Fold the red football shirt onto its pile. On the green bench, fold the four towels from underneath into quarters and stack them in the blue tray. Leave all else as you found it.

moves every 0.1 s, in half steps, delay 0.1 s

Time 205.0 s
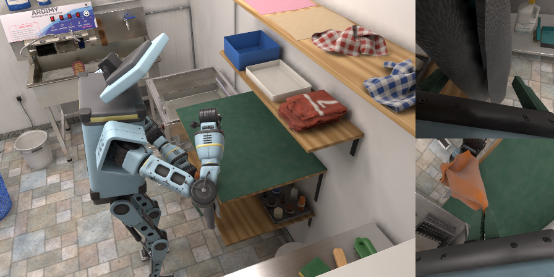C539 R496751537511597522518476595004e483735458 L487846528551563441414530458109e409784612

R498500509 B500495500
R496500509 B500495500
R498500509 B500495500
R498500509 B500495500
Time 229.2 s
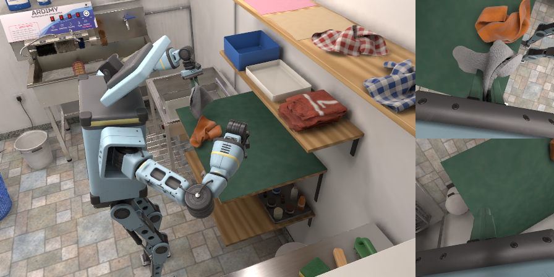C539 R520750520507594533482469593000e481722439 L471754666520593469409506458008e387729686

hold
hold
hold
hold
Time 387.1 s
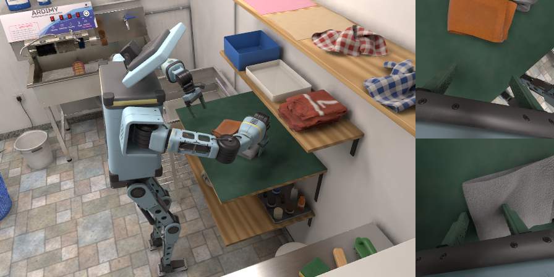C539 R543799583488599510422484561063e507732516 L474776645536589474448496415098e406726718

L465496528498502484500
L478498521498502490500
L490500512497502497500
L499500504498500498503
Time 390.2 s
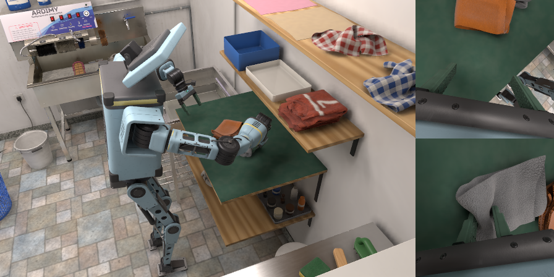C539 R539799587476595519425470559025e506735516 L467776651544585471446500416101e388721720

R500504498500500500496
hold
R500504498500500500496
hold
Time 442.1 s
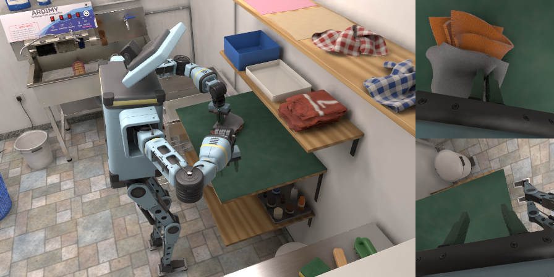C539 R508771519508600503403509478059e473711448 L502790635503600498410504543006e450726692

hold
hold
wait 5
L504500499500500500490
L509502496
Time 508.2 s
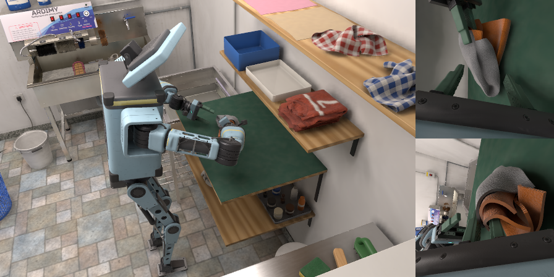C539 R507780626488537592552581474015e507728506 L490784641589537475464593510075e391749711

R492498502499518523500
R492500502500520527500
R491498504500520527500
R491498504500520527500
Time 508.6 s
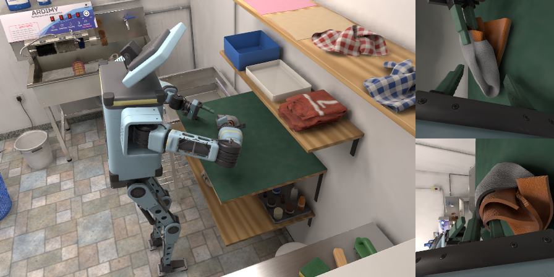C539 R506780626493536593534588468015e506729504 L490784641589537475464593510075e391749711

R491498504500520527500
R492500502498520529500
R492498502498520529500
R492498502500520527500
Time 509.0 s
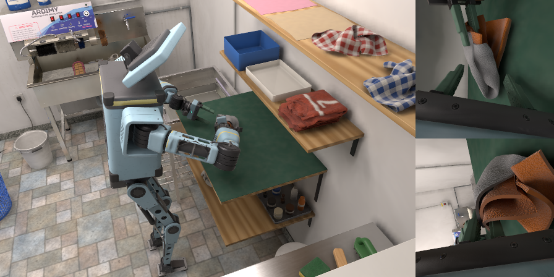C539 R504780627500536593510593464015e506732504 L490784641589537475464593510075e391749711

R492500502500520527500
R494498501501516522500
R494500501500512516500
R498500500
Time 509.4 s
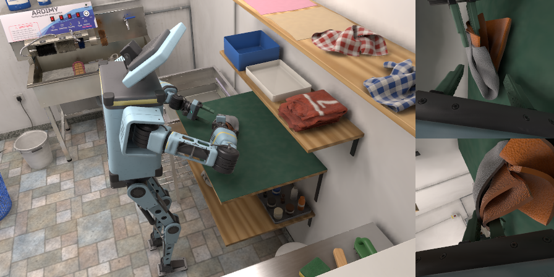C539 R502779627506537593488592464015e504736503 L490784641589537475464593510075e391749711

hold
hold
hold
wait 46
R500496500504500501500 L500498498499500496503
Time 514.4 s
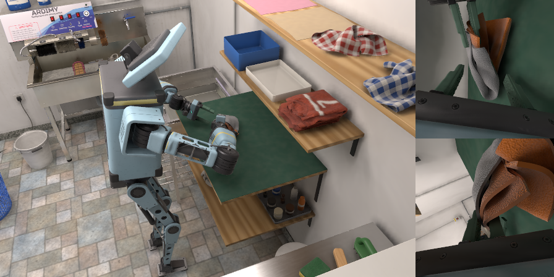C539 R502779627507538592484592464015e504736503 L490784641589537475464593510075e391749711

R500492500510500500500 L502498498498500492506
R500490498514500499500 L505496495498500490500
R500486498518500500500 L507492494497500486504
R500484498520500500500 L507492494496500484500
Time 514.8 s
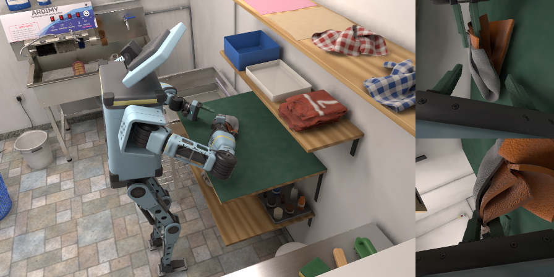C539 R502778627507530595484594471015e502741501 L491783640591532475469595508085e390751710

R499484496520500500500 L505496493495500485500
R499486496516500498500 L505494495495500489500
R500492498512502499500 L503496497498500492500
R502496500 L502498498
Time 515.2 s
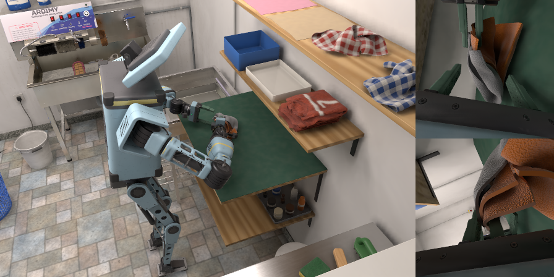C539 R502774627507518598485597483015e496751497 L492782639594522474479598506085e387756707

R500500500504500499500 L500500500500500498500
R500498500
hold
hold
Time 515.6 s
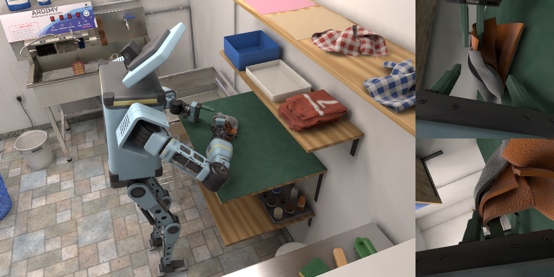C539 R502774626507516598485598486015e494754497 L492782639594521474480598505085e387756706

hold
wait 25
R500498500 L500500500500500500504
R500494500 L500502500
R500488500 L500504502500500500510
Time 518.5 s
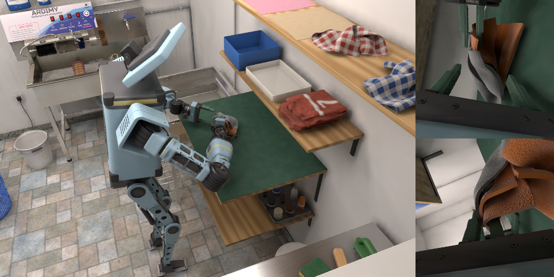C539 R502774627507516598485598486015e494753497 L492782639594521474480598505089e387756706

R500482500 L501506506
R500476500 L502506508500500502506
R500472500 L500506508
R500474500 L500508508500500502503
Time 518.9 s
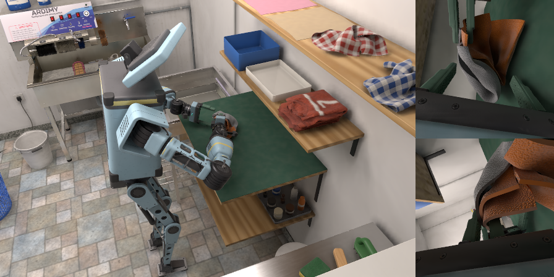C539 R502770627507516598485598486015e496751496 L492783640594521474479598506101e386756706

R500478500 L501506506
R500484500 L501504506
hold
R500498500
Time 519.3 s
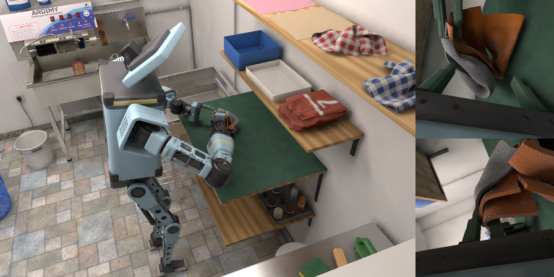C539 R502766627507516598485598486015e498747496 L493784641594522474479598506104e386756707

hold
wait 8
R500496500 L497500507500502500500
R500494500 L495502513500506500504
R500490500 L495502524500510498500
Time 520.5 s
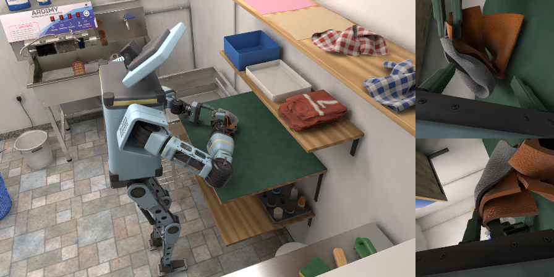C539 R502766627507516598485598486015e498747496 L492784642594522473479598506104e385755707

R500488500 L496500530500512498500
R500488500 L504500528499514496500
R500492498 L511502522499516496500
R500496498 L520502516500514498500
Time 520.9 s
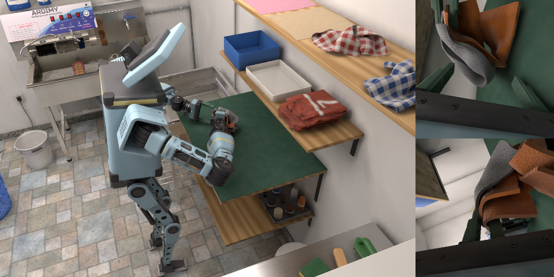C539 R502763627507516598485598486015e499745496 L492784647592520465481598507108e381752709

L526500508500510498500
L533502499
L534502494500502500500
L527500492
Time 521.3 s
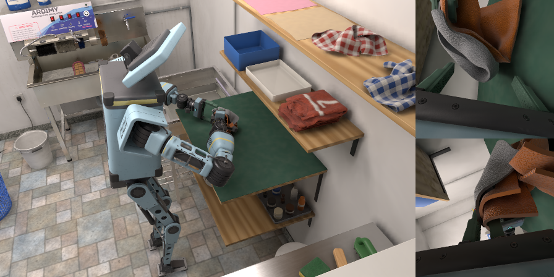C539 R502763626507516598485598485015e499745496 L497785649589519458483598508108e384754708

R500498500 L519500494
L509500496
hold
L500500500
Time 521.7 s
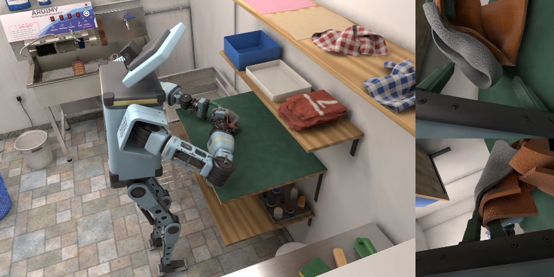C539 R502763626507516598485598486015e499745496 L502785648589519458483598508108e389754708

hold
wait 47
R500498500 L501500506489498507500
R500496500 L503498512477494515500
R500492500 L505498511473494516500
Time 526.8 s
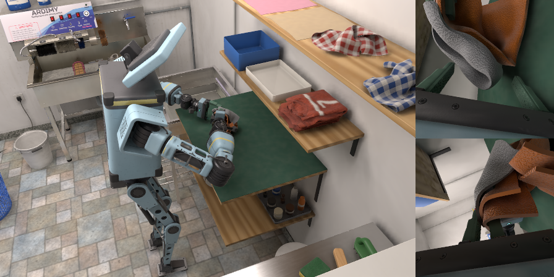C539 R502763626507516598485598486015e499745496 L502785648589519458481598505108e389754708

R500490500 L506500509472494514500
R500492500 L509502504476494512500
R500494500 L516500498483496508500
L523500493491498504500
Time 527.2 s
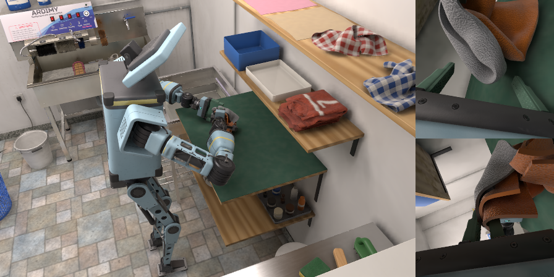C539 R502761626507516598485598486015e499744496 L503785650588521458471594484108e390753709

L526500488
L527500484
L529500483
L529500485
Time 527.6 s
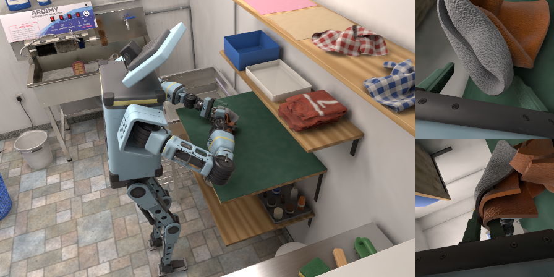C539 R502761626507516598485598485015e500743496 L509785648588521458469593480108e395754708

L529500485
L526500488
L519500492
L509500496
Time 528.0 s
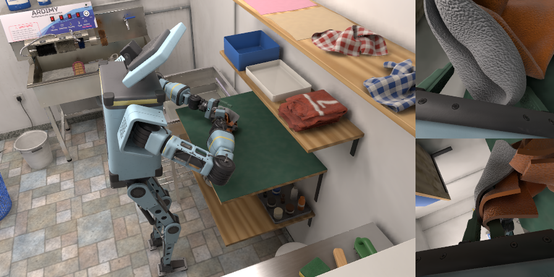C539 R502761626507516598485598486015e500744496 L515785644588521458469593480108e403755706

hold
L500500500
hold
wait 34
L499502506491498506500
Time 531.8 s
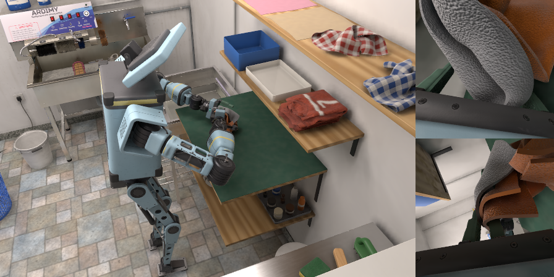C539 R502761626507516598485598486015e500744496 L516785644588521458469593480108e404755706

L500504510480496513500
R501500506 L501504512477494515500
R502500510 L501504512479494515500
R504500516 L500502508488496509500
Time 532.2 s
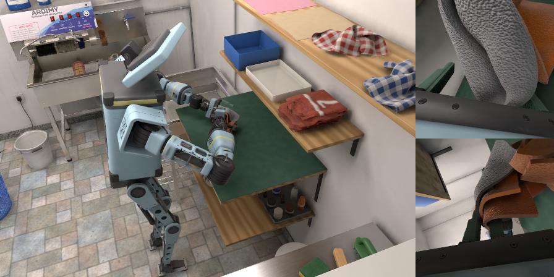C539 R502761627507516598485598486015e500744496 L516785646588523458462586467108e404754707

R506500519
R505498521
R505498521
R507500521
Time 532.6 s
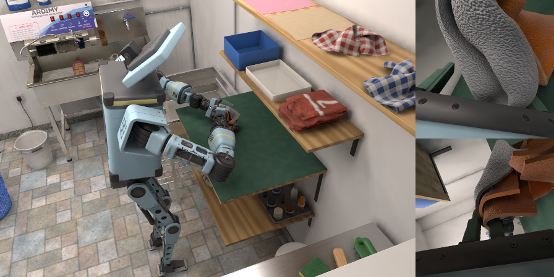C539 R503761631507516598485598486015e501744500 L516786647588524459460584464108e404753707

R505500521
R505502521
R504502518
R502502510
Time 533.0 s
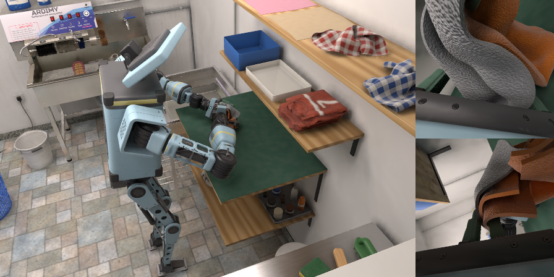C539 R505761636507516598485598486015e502744505 L516785647588524459460584464108e404753707

hold
R500500500
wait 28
R502496500
R506492499 L496500501
